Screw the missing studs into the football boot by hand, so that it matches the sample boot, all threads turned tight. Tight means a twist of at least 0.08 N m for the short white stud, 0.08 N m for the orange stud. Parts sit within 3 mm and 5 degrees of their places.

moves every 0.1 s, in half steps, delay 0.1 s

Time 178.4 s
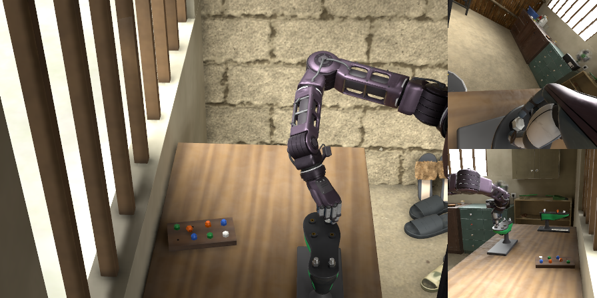C536 R558817615500600501572500431013t512521605i513557606m505537562r492534555l482532549e556754687

R502498499500392500500e478496411
R502500500500426500500
R502498500500468500500
hold
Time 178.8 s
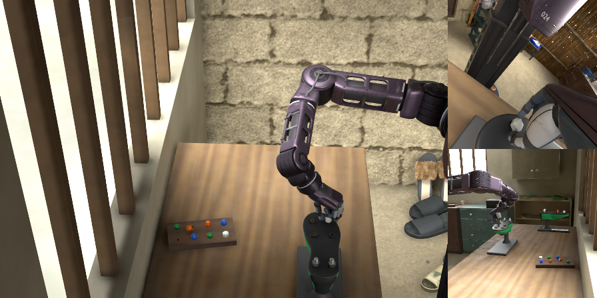C536 R557817615501600500599499487013t512521605i513557606m505537562r492534555l482533550e553754674

Rr500499500
R502500499
hold
hold
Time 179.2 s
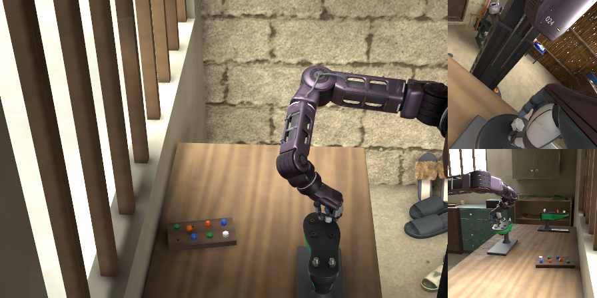C536 R557817615501600500599499488013t512521605i513557606m505537562r492534555l482533550e553754674

R502502499
hold
hold
hold
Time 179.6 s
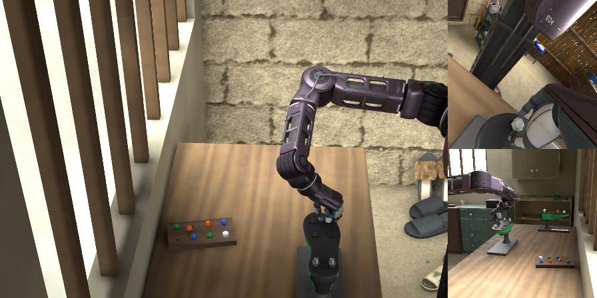C536 R557817615501600500599499488013t512521605i513557606m505537562r492533555l482533550e553754674

R504498499500470500500t500506500i500494500e500472465
R504498499500444500500e504440431
R503498497500446500500t500506500i500493500e508438430
R502498499502464500500t500501500i501493500e510456449
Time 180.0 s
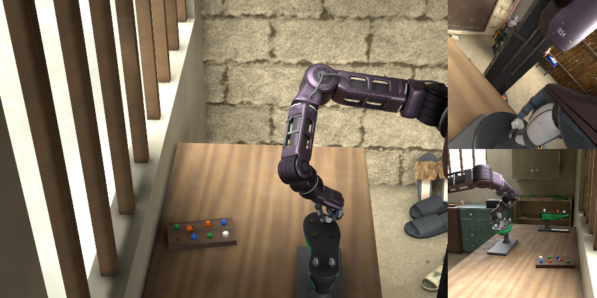C536 R558817614501600500599499517006t513525605i513552606m505537562r492533555l482533550e554745663

R501498502501482502500t500503499i500496499
R501498502500494502500t501511497i502490497m500500499l500500499
Rt502520493i503483492m500500497r500500498l500500498
R502500500500504500500t502525490i504478489l501500498
